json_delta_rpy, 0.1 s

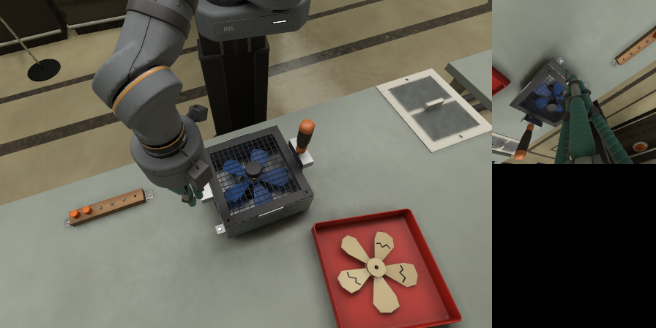R 563 -155 171, 0 -1 -100, 20 -98 1, 8. Base. Camera 807 -63 687, -50 4 -86, 15 99 -4

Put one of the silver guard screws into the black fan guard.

{"arm": {"position": {"x": 7.9, "y": 14.6, "z": -6.9}, "grip": 0.04}}
